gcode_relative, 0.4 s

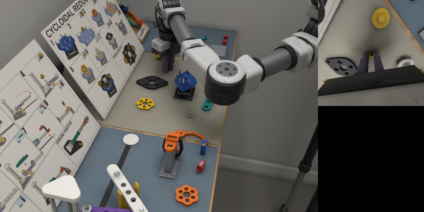R 700 0 12, -1 -1 -100, -49 -87 1, 16. Camera 399 1013 697, 24 -74 -63, -95 -32 2

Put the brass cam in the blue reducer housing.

G91 G1 X-2.9 Y3.6 Z55.4 A0.3 B0.1 C-5.5 S0.0
